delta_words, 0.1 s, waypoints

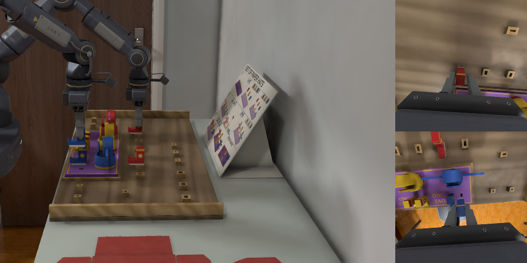R -306 489 1516, 0 100 0, 11 0 -99, 18. L -179 562 1879, 0 100 0, 11 0 -99, 29. Base. Camera 631, 1 30 95, 100 -4 0

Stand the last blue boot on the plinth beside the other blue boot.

R left 2 down 46 near 2 tipaway 0 close 4 L away 1 tipaway 0 B499499499
